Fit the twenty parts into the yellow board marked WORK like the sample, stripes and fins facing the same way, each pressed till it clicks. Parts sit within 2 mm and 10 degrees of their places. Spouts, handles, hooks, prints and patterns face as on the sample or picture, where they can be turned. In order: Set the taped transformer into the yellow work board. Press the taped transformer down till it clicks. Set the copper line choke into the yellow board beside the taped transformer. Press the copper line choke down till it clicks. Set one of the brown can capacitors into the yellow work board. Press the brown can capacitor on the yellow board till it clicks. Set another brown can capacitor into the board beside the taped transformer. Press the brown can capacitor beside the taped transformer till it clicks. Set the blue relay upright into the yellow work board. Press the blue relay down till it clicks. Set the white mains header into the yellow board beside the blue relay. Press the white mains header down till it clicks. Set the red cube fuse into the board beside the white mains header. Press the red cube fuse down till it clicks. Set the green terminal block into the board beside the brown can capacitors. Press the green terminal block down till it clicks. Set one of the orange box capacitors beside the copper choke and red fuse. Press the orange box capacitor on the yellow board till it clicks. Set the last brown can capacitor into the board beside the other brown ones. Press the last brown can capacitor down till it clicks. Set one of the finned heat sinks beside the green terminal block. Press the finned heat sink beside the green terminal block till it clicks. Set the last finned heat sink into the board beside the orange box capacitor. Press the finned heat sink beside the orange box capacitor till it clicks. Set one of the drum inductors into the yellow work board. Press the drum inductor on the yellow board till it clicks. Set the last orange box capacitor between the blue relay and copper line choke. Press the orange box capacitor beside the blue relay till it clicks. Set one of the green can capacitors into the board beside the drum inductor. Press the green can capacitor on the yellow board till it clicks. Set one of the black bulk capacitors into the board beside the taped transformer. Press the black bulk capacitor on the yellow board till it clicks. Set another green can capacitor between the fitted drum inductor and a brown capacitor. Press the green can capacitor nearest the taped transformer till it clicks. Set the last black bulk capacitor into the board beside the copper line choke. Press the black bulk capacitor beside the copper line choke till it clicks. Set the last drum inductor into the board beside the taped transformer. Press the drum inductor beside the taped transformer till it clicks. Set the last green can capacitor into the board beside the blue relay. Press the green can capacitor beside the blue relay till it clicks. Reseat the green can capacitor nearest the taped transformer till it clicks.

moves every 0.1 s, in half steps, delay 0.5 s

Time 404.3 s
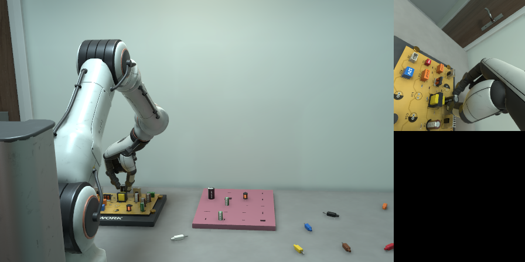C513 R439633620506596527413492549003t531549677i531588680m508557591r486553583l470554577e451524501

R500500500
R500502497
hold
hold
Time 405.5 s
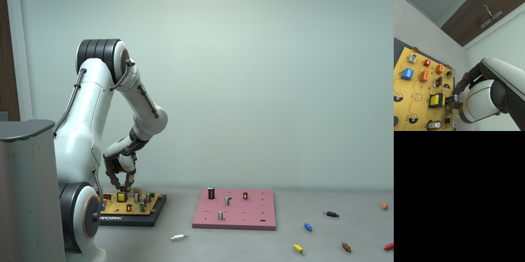C513 R439633619507597525414493551003t531549677i531588680m508557591r486553583l470554577e450524501

R500500497
R500502497
hold
hold
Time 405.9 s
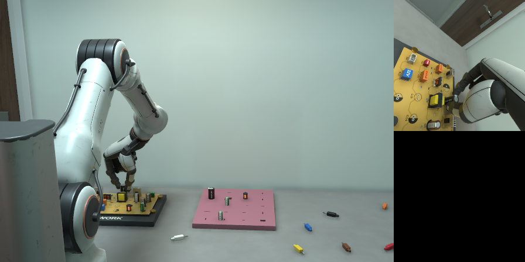C513 R440633619507597524415493553003t531549677i531588680m508557591r486553583l470554577e450524500

R500498497
R500494497
R500494497501496502500
R500496500503492500500
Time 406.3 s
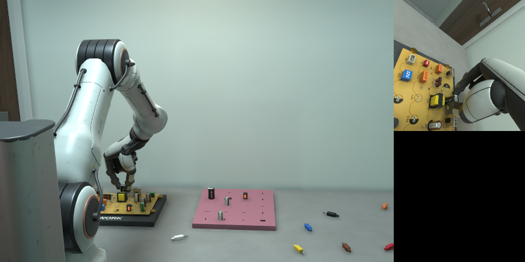C513 R439633619507597523416494553003t531549677i531588680m508557591r486553583l470554577e450524501

R502500499
R500500497500498500500
R500502497
hold
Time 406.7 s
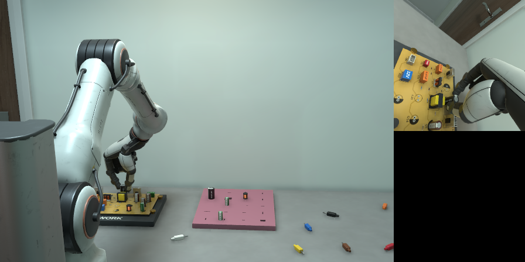C513 R439633619507597523416494553003t531549677i531588680m508557591r486553583l470554577e451524501

hold
hold
R500496497
R502492499
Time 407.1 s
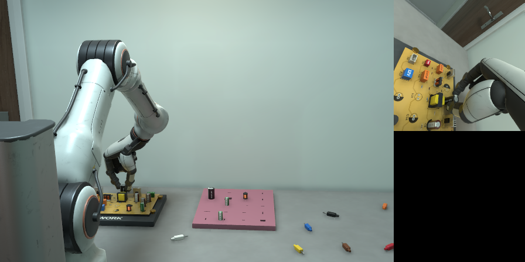C513 R439633619506597524414493550003t531549677i531588680m508557591r486553583l470554577e451525501

R500492500
hold
R500496497
hold
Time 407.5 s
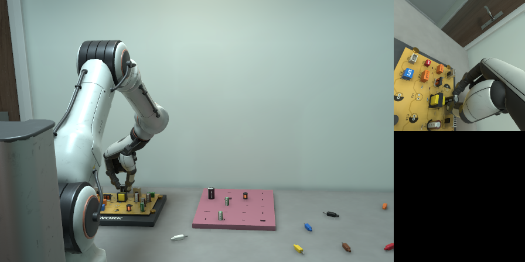C513 R439633619506597524414493550003t531549677i531588680m508557591r486553583l470554577e451525501

hold
hold
R499500498504504499500
R499500498505508496500
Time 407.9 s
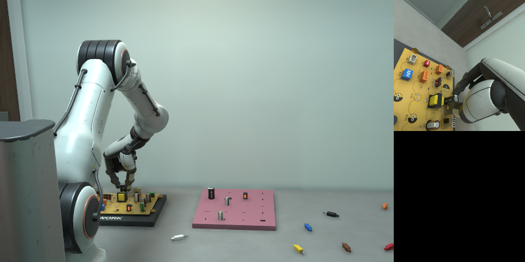C513 R439632619506597524414493550003t531549677i531588680m508557591r486553583l470554577e451524501

R500500497505506496500
R502500499
R502504499500500500500
R502504499
R500502497
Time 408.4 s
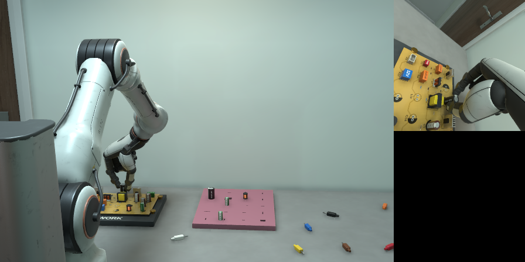C513 R439632619508596526415493552003t531549677i531588680m508557591r486553583l470554577e450523500

hold
hold
hold
Rt503497500i499502500
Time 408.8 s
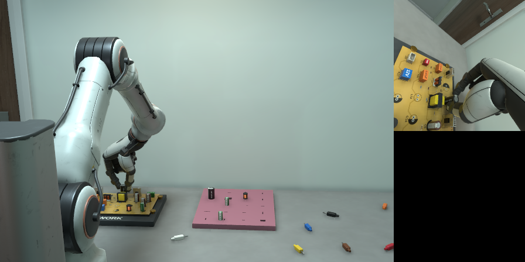C513 R439633620509596526416493553003t531549677i531588680m508557591r486553583l470554577e450523500

Rt505498499
Rt506498499i499502500
Rt501497500i500502500
Rt496494501i500502500
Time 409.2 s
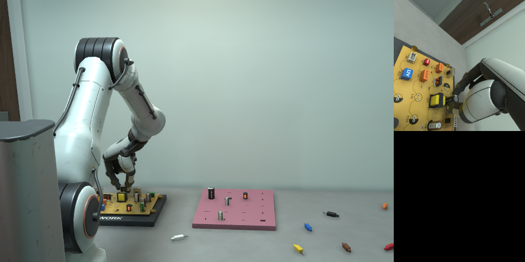C513 R439633620509596526416493553003t531549677i531588680m508557591r486553583l470554577e450523500

Rt492494501i500502500
Rt493495501
Rt497499500
Rt500501500
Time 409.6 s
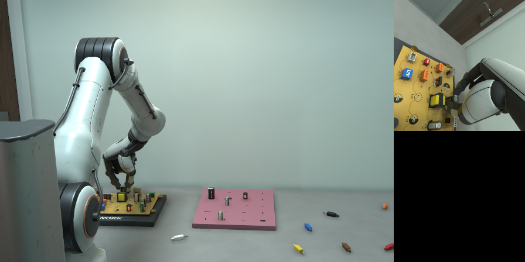C513 R439633620509596526416493553006t536546677i530591680m508557591r486553583l470554577e450523500

hold
hold
R502488499498500501500i500498499
R502476499497500503500
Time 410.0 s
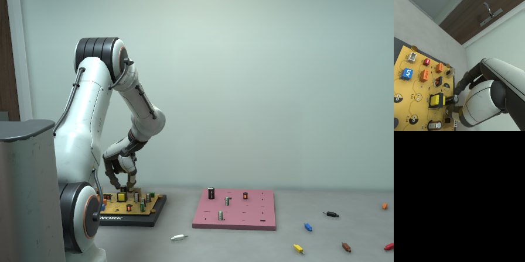C513 R439633620509596526416493553012t529541678i530593680m508557591r486553583l470554577e450523500

R498470501493500504500i500498499
R497474505488498505500
R490482513482498510500
R484492518476500512500
R481500521475500511500
R481502521478498511500
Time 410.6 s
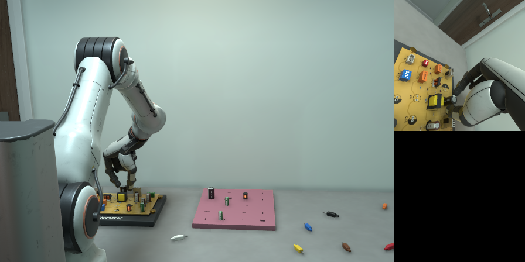C513 R439630620508597525416493553011t529542678i530591679m508557591r486553583l470554577e450523500

R488504510488498507500
R497506503497500503500
R500508497
R502514496
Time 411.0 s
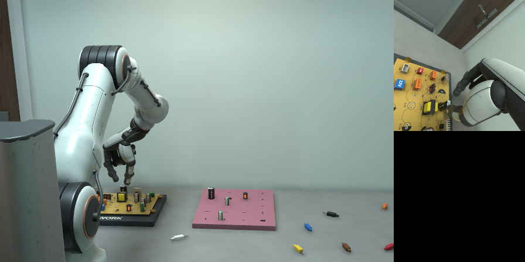C513 R436628622501600510416496553011t529542678i530590678m508557591r486553583l470554577e451533508

R502518496
R502524496t501500499
R502532496t502499499
R500538494t502498499
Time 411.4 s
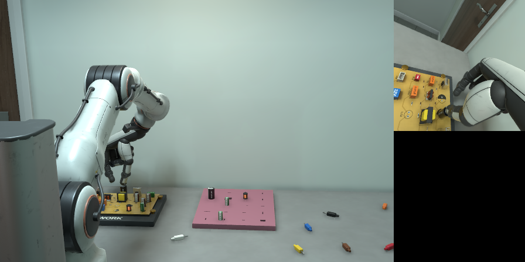C513 R434629624497600502415497553011t529542678i530590678m508557591r486553583l470554577e451539511

R499538496t502496501
Rt501493503
Rt501492505
R498536494t501495504
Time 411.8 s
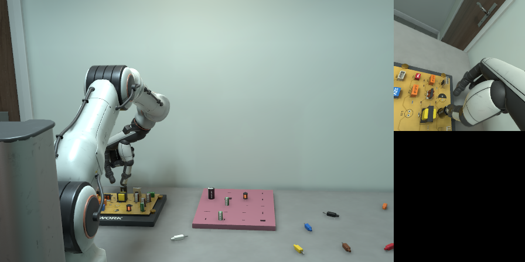C513 R434630624498600502415497553009t530543676i530590678m508557591r486553583l470554577e451539512

R498536494t501493504
R499528493t501490503
R502514493t501487502
R518496493504502502500t500485501
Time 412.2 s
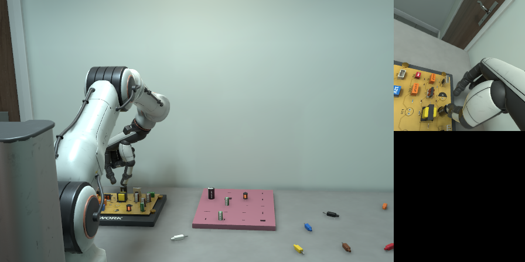C513 R435630624499600501416498553008t530544676i530590678m508557591r486553583l470554577e451540512

R538478489507506499500t501489499
R565470487513512497500t500493498
R585470486515516493500t500506498
R598484483515518490500t499508499
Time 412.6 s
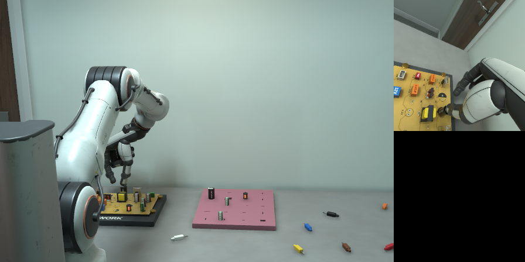C513 R434629624499600501415498553008t530545678i530590678m508557591r486553583l470554577e451539512

R599492485514518488500t499508500
R602498485514518486500
R601500486514516486500t500502500
R601500483514518486500
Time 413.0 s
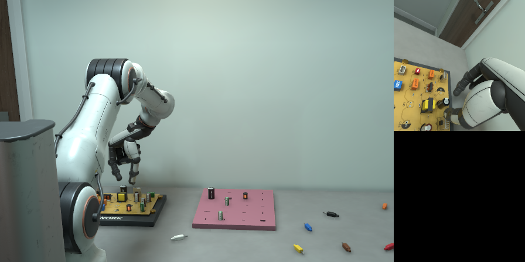C513 R445626622501600507419497559019t531533677i530590678m508557591r486553583l470554577e455530505

R602500485513518484500
R598502486511518485500
R601502486511518485500
R601502486511518483500
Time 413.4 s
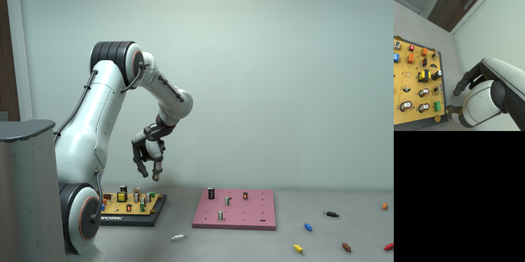C513 R467624620511598517427497569011t530541677i530590678m508557591r486553583l470554577e460523498

R599502487511518483500
R598502486509518482500
R599502487509518482500
R592506488509516482500
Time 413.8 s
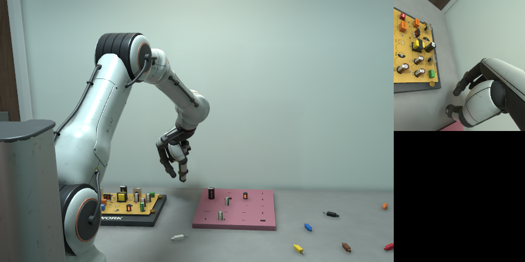C513 R490625618524594523437496578010t530542677i530590678m508557591r486553583l470554577e464520493

R589512488509516482500
R578514490508514485500
R567518493505512488500
R551518496504510489500
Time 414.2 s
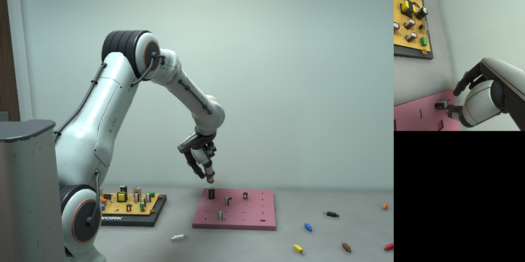C513 R514625615538589526448497585010t530542677i530590678m508557591r486553583l470554577e469520490

R537522498502508490500
R519520497502504493500
R507514499
R502508499
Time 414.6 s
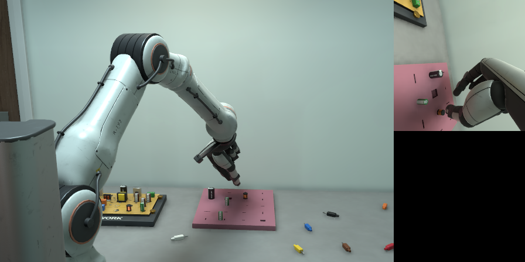C513 R533628613550583526458497591010t530542677i530590678m508557591r486553583l470554577e473523491

R498502501
hold
hold
hold
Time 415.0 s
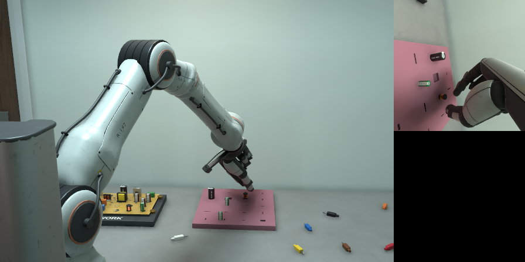C513 R541632612555580524462498593010t530542677i530590678m508557591r486553583l470554577e475525492

hold
R497496500
hold
hold
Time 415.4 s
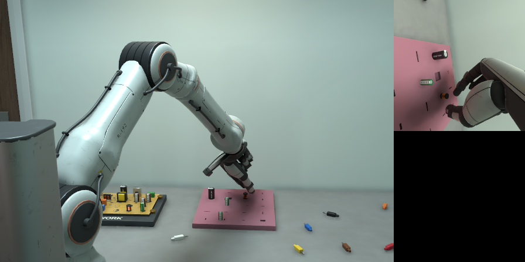C513 R541633612556579525462498593010t530542677i530590678m508557591r486553583l470554577e475525493

hold
R495508504
R494520508
R494526505
R498522501
R499518498
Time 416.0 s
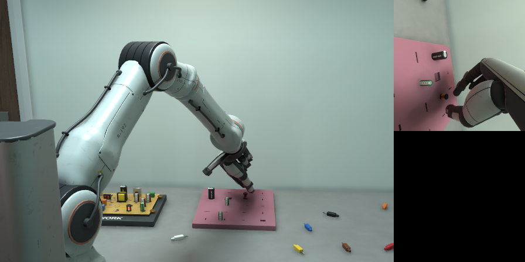C513 R541633612556579525462498593010t530542677i530590678m508557591r486553583l470554577e475525493

R499512498
hold
hold
R500498497
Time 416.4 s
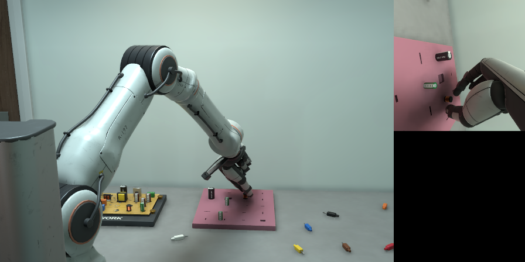C513 R540638614556579524462498593010t530542677i530590678m508557591r486553583l470554577e476528495

hold
hold
hold
R497496497
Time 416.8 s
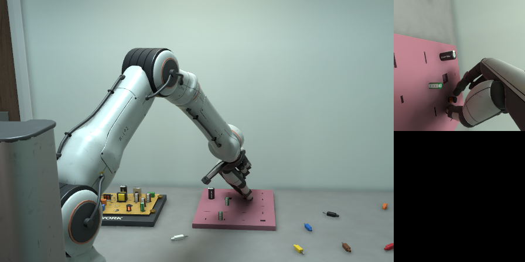C513 R540640614556579525462498593010t530542677i530590678m508557591r486553583l470554577e476529496

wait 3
Rt499504501i501497500
hold
Rt499505500
Rt500507499i500497499
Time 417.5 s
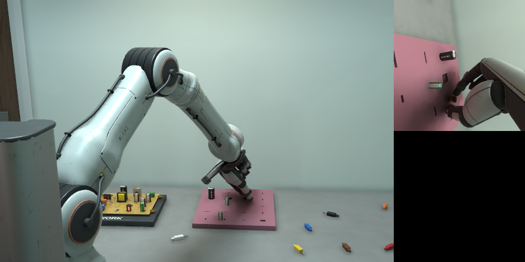C513 R540640613556579525462498593010t530542677i530590678m508557591r486553583l470554577e476529495

Ri500496499
hold
Rt500501500i500497500
Rt501502500
Rt501504500
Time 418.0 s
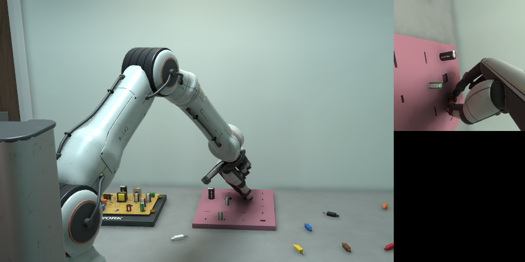C513 R540640613556579525462498593003t529547677i530587678m508557591r486553583l470554577e476529495

Rt501505499i500496499
hold
Rt501501499
Rt501500500
hold
Rt499501500
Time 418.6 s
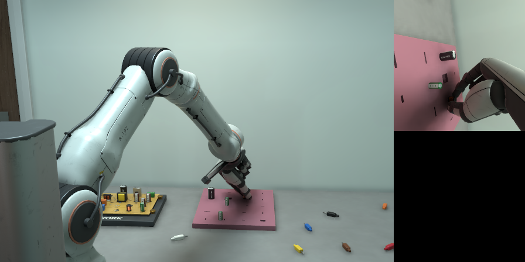C513 R540640613556579525462498593000t530551677i531584678m508557591r486553583l470554577e476529495

R500500497t500501499
Rt501502499
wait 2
Rt501503499
R500496497
R500490497
R499480498
R499470498
R499472498
Rt498499501
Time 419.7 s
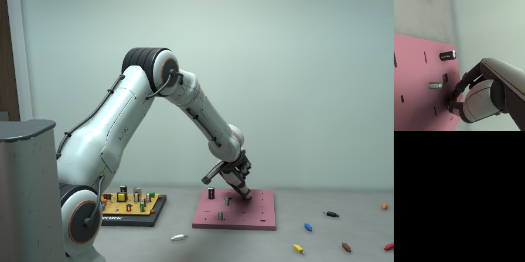C513 R540640614556579525462498593000t530551677i531584678m508557591r486553583l470554577e476529495

R499498498
hold
hold
hold
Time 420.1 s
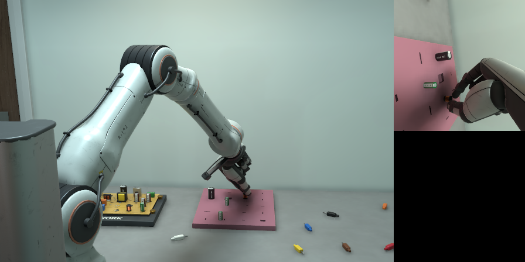C513 R540635613556579525462498593000t531553676i531581677m508557591r486553583l470554577e475527494

hold
hold
hold
hold
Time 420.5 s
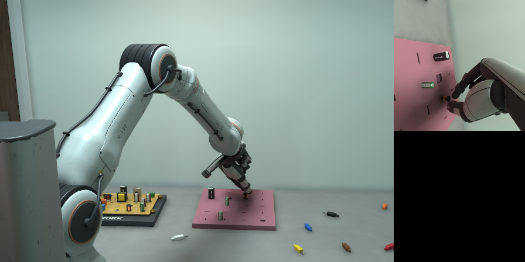C513 R540635613556579525462498593000t529551677i531580677m508557591r486553583l470554577e475527494

hold
hold
hold
hold
hold
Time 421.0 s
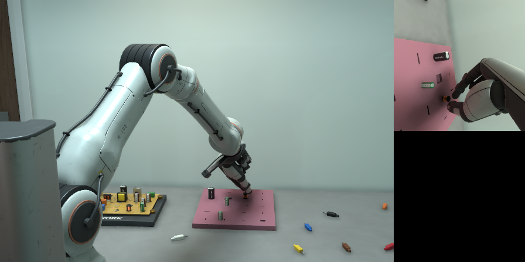C513 R540635613556579525462498593000t529551677i531580677m508557591r486553583l470554577e475527494

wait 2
R500496500498500507500
R501496502496500514500
R504496499494500518500
R506498500491498523500
R508496501490500529500
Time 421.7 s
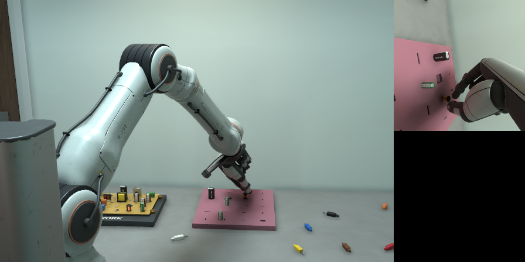C513 R540635614556579525462498593000t529551677i531580677m508557591r486553583l470554577e475527494

R508498501487500532500
R508496501487498534500
R507498499491500523500
hold
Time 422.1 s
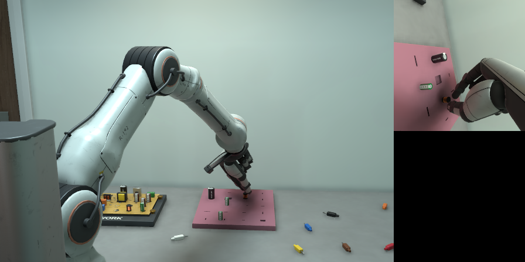C513 R540635614547586522462497592000t529551677i531580677m508557591r486553583l470554577e478530495

R497496500500500503500
hold
hold
Rt500495500i499504501
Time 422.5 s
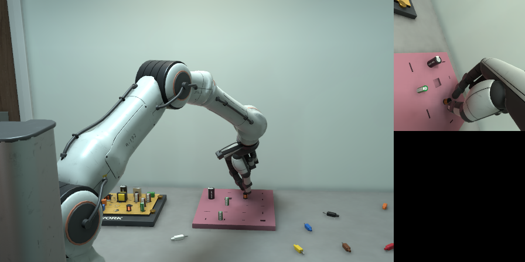C513 R541636614525596513462497592000t529551677i531580677m508557591r486553583l470554577e485539498

Ri499506501
hold
hold
hold
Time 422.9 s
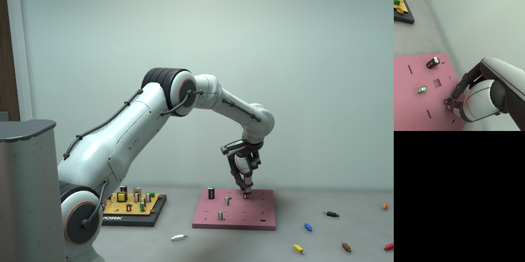C513 R541635614523596513462497593000t529551677i531580677m508557591r486553583l470554577e485540498

hold
hold
hold
hold
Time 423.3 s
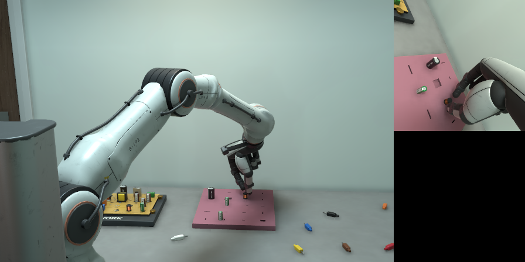C513 R541636614523596513462497593004t529546677i530586678m508557591r486553583l470554577e485540498

R499506498
R499514498
R499516498
R499514498502500499500
R497512497
R497508497
R499502498
hold
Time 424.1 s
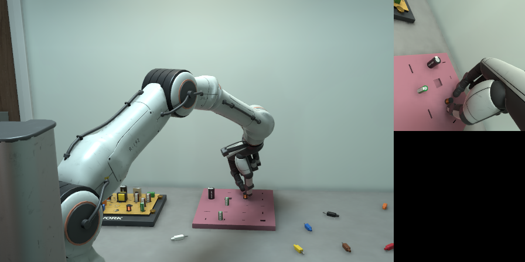C513 R541638614523596512462497593004t529546677i530586678m508557591r486553583l470554577e486541499

hold
hold
hold
Rt500507500i501493499
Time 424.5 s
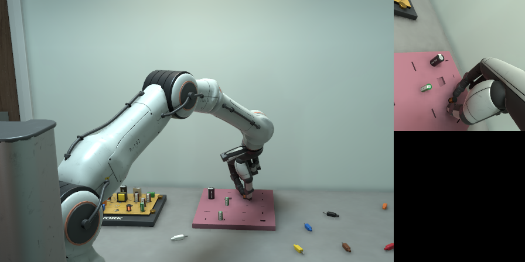C513 R541641614524596513462497593004t529546677i530586678m508557591r486553583l470554577e486541499

hold
Ri500492499
Rt500505499i499490497
Rt500507498i499490496
Rt500509497
Rt502510497
Rt502511497
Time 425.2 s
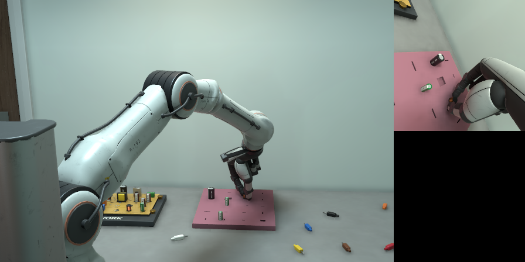C513 R541640614524596513462497593000t529550678i531583678m508557591r486553583l470554577e486541499

Rt503513496
hold
hold
R499498498
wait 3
R499496498
R499494498
hold
